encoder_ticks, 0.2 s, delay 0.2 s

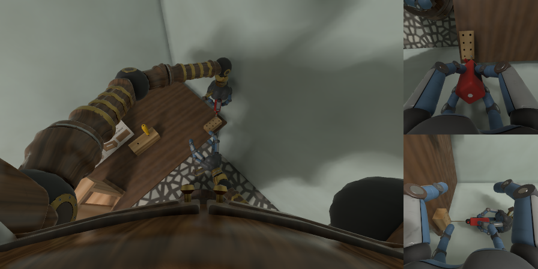R joints -35 -25 -3 86 23 31 24, 474 11 169, 90 44 0, 31 -64 70, 144, tips 0 -82 179, 81 0 179, 0 82 179, -82 1 179. L joints 6 64 -95 63 69 -74 -33, 706 -86 221, -1 -1 -100, 6 100 -1, 35, tips 0 27 178, 27 0 178, 0 -27 178, -27 0 178. Torso joints 613. Base. Camera 96 0 1076, 42 1 -91, 2 -100 0
1653,1761,2008,3027,2312,2406,2316,144,0,-82,179,81,0,179,0,82,179,-82,1,179,2119,2774,968,2768,2830,1202,1678,35,0,27,178,27,0,178,0,-27,178,-27,0,178,613,0,0,2048

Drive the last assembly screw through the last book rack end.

1653,1761,2008,3027,2312,2406,2316,144,0,-82,179,82,0,179,0,82,179,-82,0,179,2120,2780,965,2774,2835,1199,1682,20,0,-6,157,-19,3,143,1,20,143,21,-1,141,613,0,0,2048
